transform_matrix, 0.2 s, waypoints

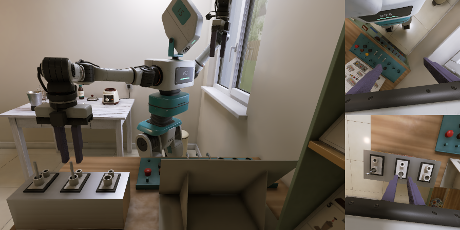R 219 -728 226, 0 0 -100, 77 63 0, 28. L 320 40 546, 0 0 -100, 0 100 0, 128. Base. Camera 720 -933 539, -54 78 -33, 81 59 5
right matrix: -0.634 0.773 -0.002 0.219 0.773 0.634 0.003 -0.728 0.004 0.001 -1.000 0.226; gripper: 0.028
left matrix: -1.000 -0.001 -0.001 0.320 -0.001 1.000 0.001 0.040 0.001 0.001 -1.000 0.546; gripper: 0.128
base: 0.000 0.000 0.000

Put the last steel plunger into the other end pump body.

right matrix: -0.635 0.773 -0.005 0.238 0.773 0.635 0.004 -0.698 0.006 -0.001 -1.000 0.244
left matrix: -1.000 -0.001 -0.001 0.320 -0.001 1.000 0.000 0.040 0.001 0.000 -1.000 0.546
